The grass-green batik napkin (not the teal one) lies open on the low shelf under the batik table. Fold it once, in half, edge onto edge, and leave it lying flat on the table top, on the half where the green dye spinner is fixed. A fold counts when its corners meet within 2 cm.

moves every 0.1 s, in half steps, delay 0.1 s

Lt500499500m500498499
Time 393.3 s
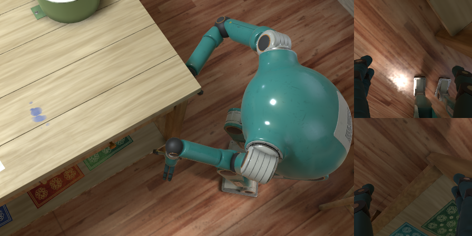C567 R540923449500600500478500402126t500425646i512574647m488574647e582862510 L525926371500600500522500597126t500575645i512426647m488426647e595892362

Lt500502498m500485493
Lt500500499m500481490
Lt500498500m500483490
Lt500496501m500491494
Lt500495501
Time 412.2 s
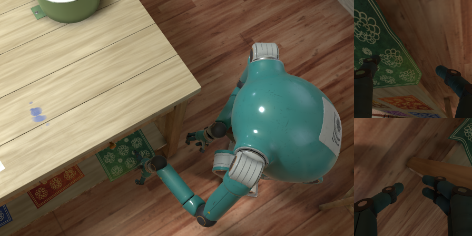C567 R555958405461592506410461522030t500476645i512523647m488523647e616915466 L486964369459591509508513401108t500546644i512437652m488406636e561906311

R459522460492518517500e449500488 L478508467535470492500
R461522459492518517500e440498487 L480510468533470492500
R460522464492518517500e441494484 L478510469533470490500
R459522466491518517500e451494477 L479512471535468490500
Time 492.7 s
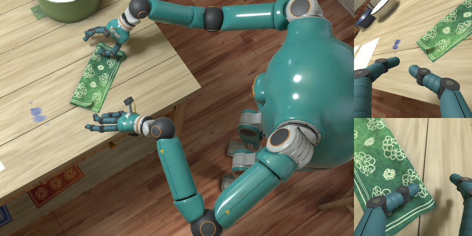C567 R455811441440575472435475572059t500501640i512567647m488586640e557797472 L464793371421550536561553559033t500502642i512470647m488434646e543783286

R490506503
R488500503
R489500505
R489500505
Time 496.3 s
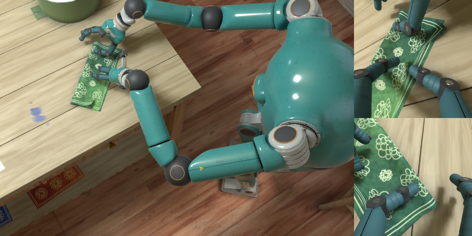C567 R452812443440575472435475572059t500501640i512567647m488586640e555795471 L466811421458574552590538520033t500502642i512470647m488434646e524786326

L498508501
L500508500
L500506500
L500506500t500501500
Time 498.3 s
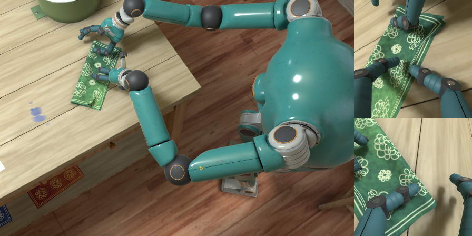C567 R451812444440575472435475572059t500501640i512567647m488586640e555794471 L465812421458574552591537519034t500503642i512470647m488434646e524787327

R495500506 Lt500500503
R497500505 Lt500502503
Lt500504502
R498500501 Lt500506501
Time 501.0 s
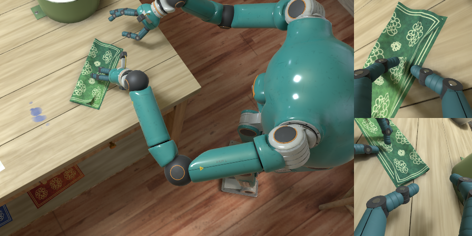C567 R479799454425562477443457571059t500501640i512567647m488586640e574813487 L466812421458574552591537519036t500505642i512470647m488434646e524787327

R513498500501500502500
R504500499
hold
hold
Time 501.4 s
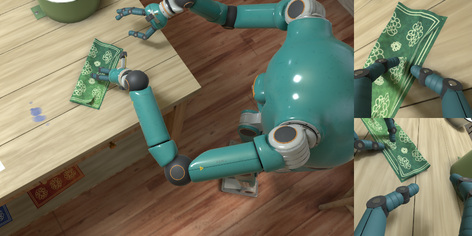C567 R483799455423560477444456570059t500501640i512567647m488586640e577815489 L466812421458574552591537519036t500505642i512470647m488434646e524787327

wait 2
R498500501
hold
R498502501
hold
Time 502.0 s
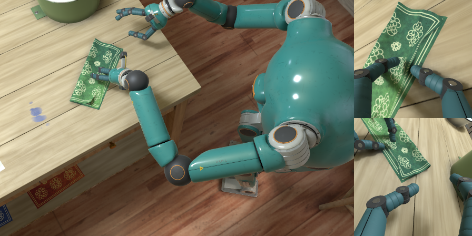C567 R483799455424560477444456570059t500501640i512567647m488586640e577815488 L466812421458574552591537519036t500505642i512470647m488434646e524787327

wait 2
L498500501
L500498500
L500490500
L501484498500498500500
R500498500 L504474486502494501500t500501501
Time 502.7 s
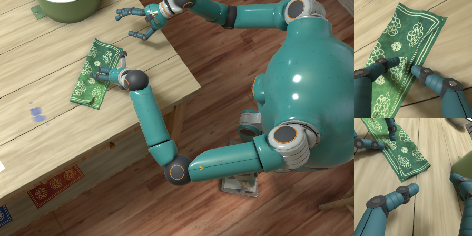C567 R483799455424560477444456570059t500501640i512567647m488586640e577815488 L466811421458575552591537520037t500506643i512470647m488434646e524786327

L508470471503490503500
L512466449504482507500
L511462432505476509500
L505466419505474509500
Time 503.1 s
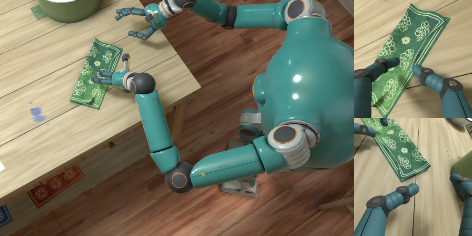C567 R483799455424560477444456570059t500501640i512567647m488586640e577815488 L468804412450572549587540530038t500507643i512470647m488434646e525785321

L498476415505474509500
L490486411505476509500e525494430
L484490409504478507500
L482492411504480507500
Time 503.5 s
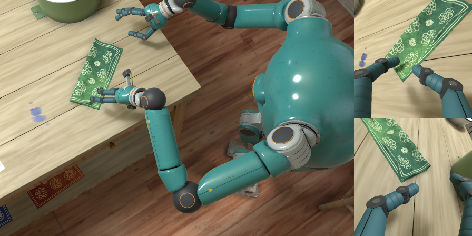C567 R483799455424560477444456570059t500501640i512567647m488586640e577815488 L467799394437566541577544546038t500507643i512470647m488434646e530785306

L484492419502482508500
L488494439502486506500
L493496461501490504500
L496500480
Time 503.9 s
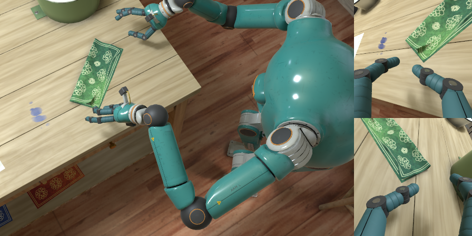C567 R483799455424560477444456570059t500501640i512567647m488586640e577815488 L464797378430562534569547556038t500507643i512470647m488434646e536784295

hold
hold
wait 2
L499502498502504501500
L499504496504510505500
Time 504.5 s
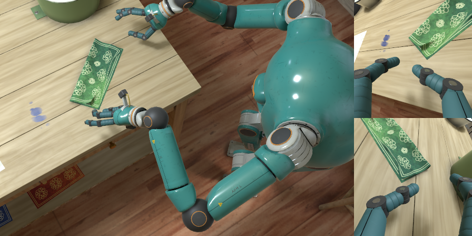C567 R483799455424560477444456570059t500501640i512567647m488586640e577815488 L463797376429562533568547557038t500507643i512470647m488434646e537784293

L497510490507518508500
L494512487510526512500
L494514485510530514500
L494516485510530514500e534490459
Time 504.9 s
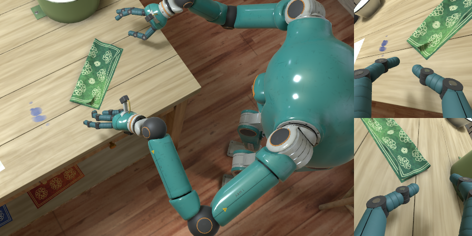C567 R483799455424560477444456570059t500501640i512567647m488586640e577815488 L463799375431556545572548550038t500507643i512470647m488434646e542785287

L495516485512530513500
L495516485512530513500
L494514487510530514500
L492512488510528514500
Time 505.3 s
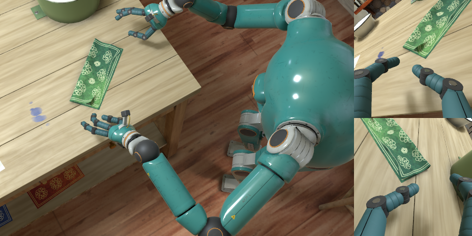C567 R483799455424560477444456570059t500501640i512567647m488586640e577815488 L462802372438545564576552538038t500507643i512470647m488434646e548782280

L492512486510526514500
L492512486510526514500e512560511
L492512488510528514500e512586528
L495514489510528514500
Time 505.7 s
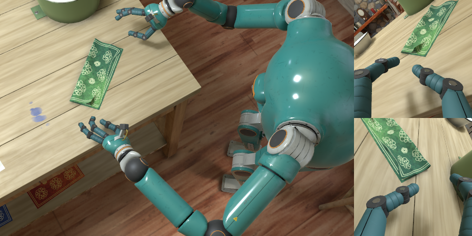C567 R483799455424560477444456570059t500501640i512567647m488586640e577815488 L460804370448534578577558527038t500507643i512470647m488434646e551786279

L495508491510524514500
L498508492507518508500
L499504496504512505500
hold
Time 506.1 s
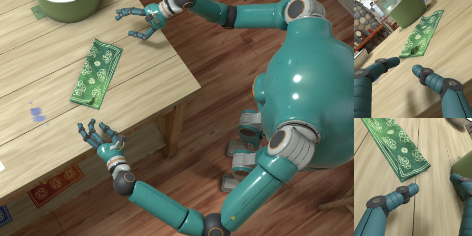C567 R483799455424560477444456570059t500501640i512567647m488586640e577815488 L460806367460524588576562517038t500507643i512470647m488434646e551799286

hold
hold
L496498507496500499500
L491494519490500495500
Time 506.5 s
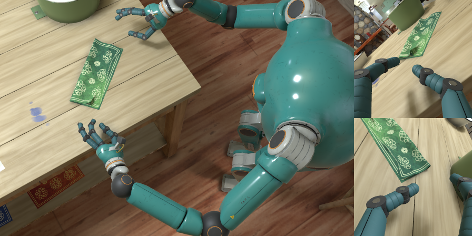C567 R483799455424560477444456570059t500501640i512567647m488586640e577815488 L460806367462523589576563516038t500507643i512470647m488434646e551800287

L484488536483498491500
L479486550475498486500
L477486555472498483500
L477488555470496484500
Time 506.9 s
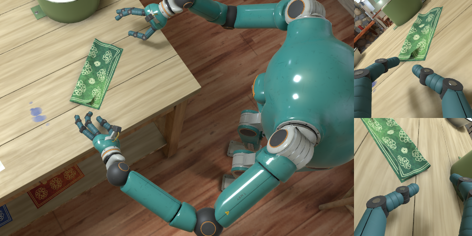C567 R483799455424560477444456570059t500501640i512567647m488586640e577815488 L457804375463536586580560509038t500507643i512470647m488434646e543792290

L477494550470496484500
L478500546470496482500
L480506544472496481500
L482508539473496485500
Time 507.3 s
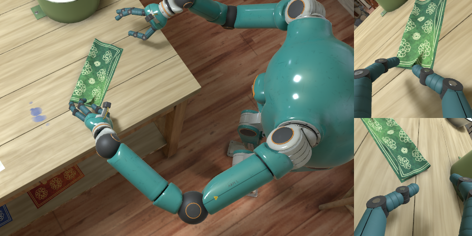C567 R483799455424560477444456570059t500501640i512567647m488586640e577815488 L452804385468558575587549499038t500507643i512470647m488434646e532780300

L488506529480496489500
L493502519488498493500
L497502509493498496500
L499502502498500499500
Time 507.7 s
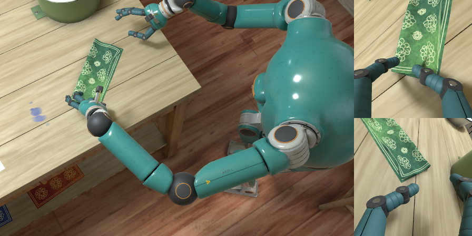C567 R483799455424560477444456570059t500501640i512567647m488586640e577815488 L449805391472571564591541495038t500507643i512470647m488434646e525775311

hold
hold
hold
L500500500
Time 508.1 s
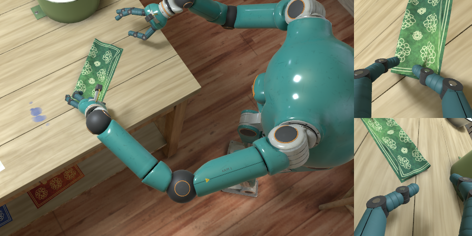C567 R483799455424560477444456570059t500501640i512567647m488586640e577815488 L448805392472572564592540494038t500507643i512470647m488434646e525774312

L500502500
L498506499
L497508497
L499510498
L501510498
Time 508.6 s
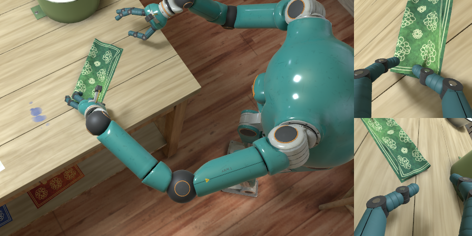C567 R483799455424560477444456570059t500501640i512567647m488586640e577815488 L448807391472572564591540494038t500507643i512470647m488434646e525775312

L504510499
L504510499
L504510499
L503508497
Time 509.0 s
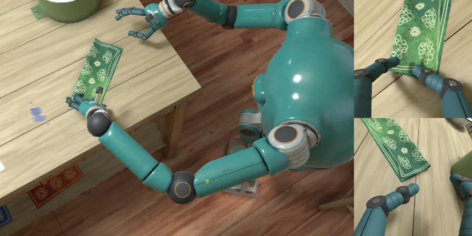C567 R483799455424560477444456570059t500501640i512567647m488586640e577815488 L449809391472572564591540494038t500507643i512470647m488434646e525776311

L501506498
L502506499
L501506502
L500506500
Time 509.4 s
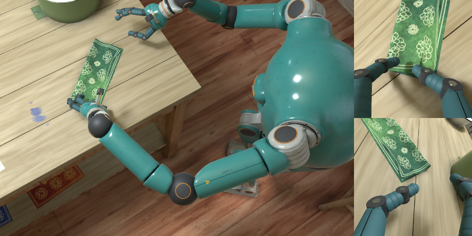C567 R483799455424560477444456570059t500501640i512567647m488586640e577815488 L449810391472572564591540494038t500507643i512470647m488434646e526777311

hold
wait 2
L500498500
L500494500
L500488500
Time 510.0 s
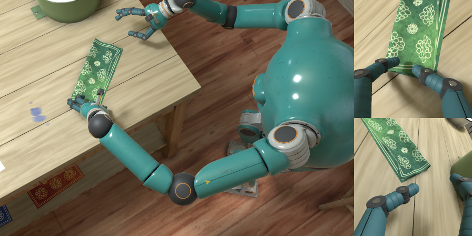C567 R483799455424560477444456570059t500501640i512567647m488586640e577815488 L449811391472572564592540494038t500507643i512470647m488434646e526777311

L500484500
L502480493
L506476484503498503500e507488475
L511474466508496506500e517492451
